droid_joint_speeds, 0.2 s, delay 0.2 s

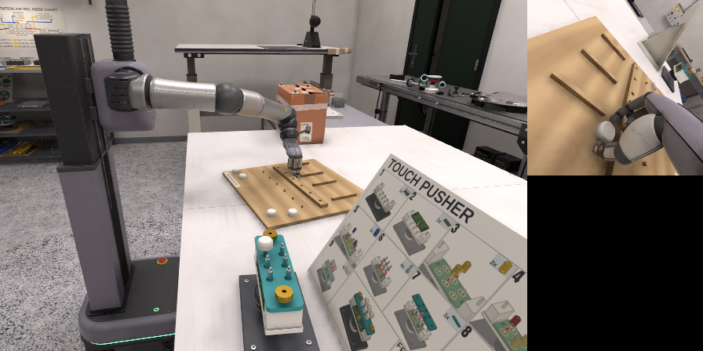R joints 88 12 67 55 -104 -96 135, 588 -124 766, 0 0 -100, 0 -100 0, 22, tips 12 15 105, 13 63 106, 5 36 62, -8 34 55. Torso joints 683. Base. Camera 261 -1177 1220, 18 90 -39, 98 -19 2

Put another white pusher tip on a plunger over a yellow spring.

[-0.01, -0.03, 0.00, -0.05, 0.00, 0.00, -0.02, 0.86, 0.000, 0.007, 0.000, 0.002, -0.015, 0.000, 0.000, 0.000, 0.000, 0.000, 0.000, 0.000, 0.000, 0.000, 0.000, 0.00]
